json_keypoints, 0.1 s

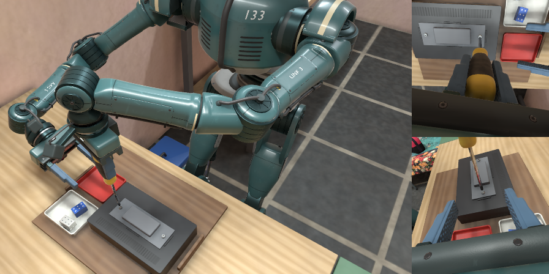R 531 -142 133, -1 93 -37, 100 0 -2, 66. L 531 -50 217, 0 0 -100, -19 -98 0, 29. Base. Camera 781 375 773, -58 -39 -72, -56 83 0
{"right": {"points": [531.5, -253.8, 177.6, 487.4, -142.6, 133.4, 573.7, -142.3, 132.1]}, "left": {"points": [531.4, -49.7, 337.2, 526.8, -73.9, 217.2, 536.2, -26.0, 217.2]}, "base": [0.0, 0.0, 0.000]}

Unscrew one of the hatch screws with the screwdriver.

{"right": {"points": [531.3, -253.8, 177.8, 487.2, -142.6, 133.7, 573.5, -142.4, 132.4]}, "left": {"points": [531.2, -49.7, 330.2, 529.5, -59.9, 210.2, 533.4, -39.9, 210.2]}, "base": [-0.2, 0.2, 0.000]}
